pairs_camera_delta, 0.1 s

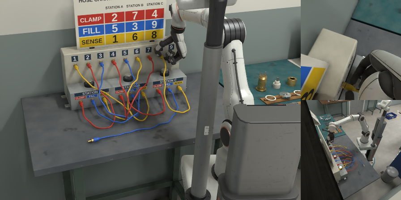R 50 -203 1917, -70 56 45, 71 43 56, 8, tips 24 46 154, 25 88 156, 9 63 101, -14 57 92, -31 57 83. Base. Camera 926, 2 -87 -49

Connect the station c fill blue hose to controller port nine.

position x=+10 y=-4 z=-10 grip=+1 thumb thumb_x=+0 thumb_y=-1 thumb_z=+0 index index_x=+0 index_y=+0 index_z=+0 middle middle_x=+0 middle_y=-1 middle_z=+5 ring ring_x=+0 ring_y=+0 ring_z=+1 little little_x=+1 little_y=+0 little_z=+1 | base forward=+0 left=+0 turn_left=+0.0
